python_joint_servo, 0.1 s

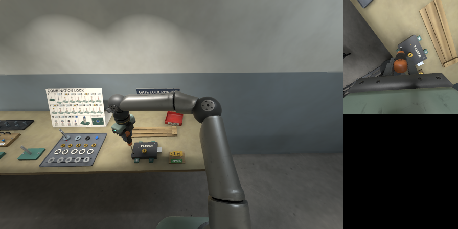R joints 1 61 81 88 -61 80 -161, 457 392 211, 2 5 -100, 90 -44 -1, 31. Torso joints 530. Camera 17 150 750, 76 1 -65, 1 -100 0
arm.servo_j([0.023, 1.059, 1.408, 1.542, -1.060, 1.397, -2.815])
arm.gripper.move(0.031)
torso.move(0.530)

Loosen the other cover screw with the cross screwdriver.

arm.servo_j([0.023, 1.062, 1.407, 1.540, -1.059, 1.397, -2.822])
arm.gripper.move(0.023)
